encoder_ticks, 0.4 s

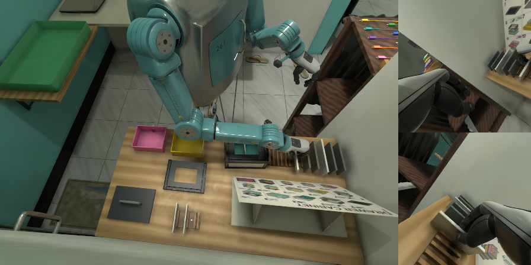R joints 19 8 -31 80 16 -39 -2, 512 -51 63, 21 12 -97, 84 48 24, 5, tips 15 35 124, 21 56 125, 4 55 126. L joints 12 12 -35 132 -19 -106 41, 391 152 227, 8 7 -99, -96 -25 -9, 16, tips 15 -31 124, 21 -62 125, 4 -62 125. Torso joints 419. Base. Camera 420 -530 878, -32 36 -88, 81 58 -6
2260,2133,1696,2958,2227,1606,2027,5,15,35,124,21,56,125,4,55,126,2185,2185,1653,3555,1827,844,2517,16,15,-31,124,21,-62,125,4,-62,125,419,0,0,2048

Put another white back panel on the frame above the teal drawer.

2268,2135,1688,2958,2223,1586,2038,0,15,43,122,21,51,124,4,52,125,2186,2184,1653,3555,1827,844,2517,16,15,-31,124,21,-62,125,4,-63,125,419,0,0,2048
